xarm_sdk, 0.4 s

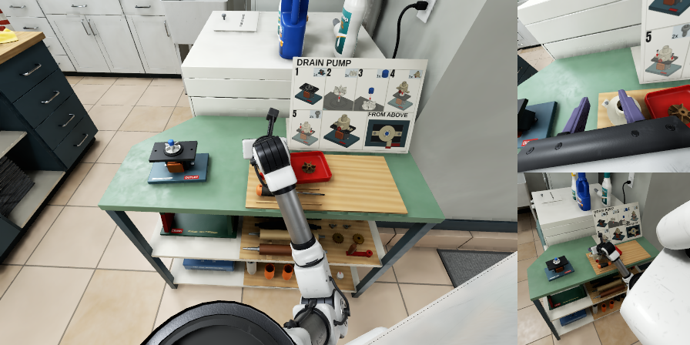R 737 -255 114, 78 -24 -57, -30 -95 -1, 52. Base. Head -24 48. Camera 242 -32 590, 61 -27 -74, -40 -92 0
arm.set_servo_cartesian([737.3, -255.1, 113.9, -179.1, -54.9, -18.5])
arm.set_gripper_position(402)
base.move(0.0, 0.0, 0.0)
head.move(-23.6, 48.0)

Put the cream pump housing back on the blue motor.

arm.set_servo_cartesian([725.7, -281.6, 107.8, -179.6, -55.0, -22.9])
arm.set_gripper_position(425)
base.move(-0.1, -0.1, 0.0)
